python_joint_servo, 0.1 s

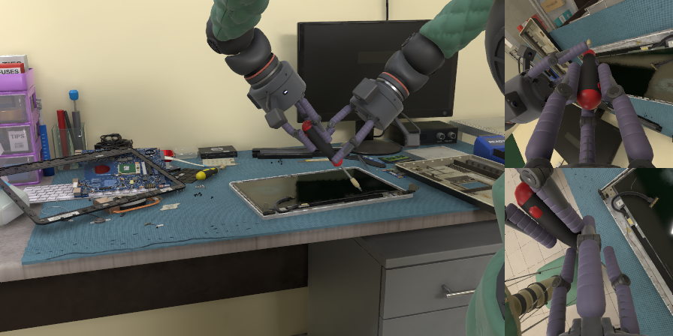R joints -5 57 14 62 33 50 -108, 658 66 128, 0 71 -71, 100 0 0, 43. L joints 6 30 61 22 21 68 -15, 650 97 160, 3 -64 -77, 1 77 -64, 25. Torso joints 203. Camera -185 429 364, 93 -24 -28, -25 -97 -2
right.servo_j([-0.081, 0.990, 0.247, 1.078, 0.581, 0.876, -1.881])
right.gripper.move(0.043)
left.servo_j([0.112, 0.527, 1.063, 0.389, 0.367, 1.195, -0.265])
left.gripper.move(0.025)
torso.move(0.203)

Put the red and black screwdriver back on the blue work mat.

right.servo_j([-0.082, 0.992, 0.246, 1.075, 0.580, 0.876, -1.879])
right.gripper.move(0.003)
left.servo_j([0.111, 0.529, 1.063, 0.388, 0.368, 1.196, -0.266])
left.gripper.move(0.000)
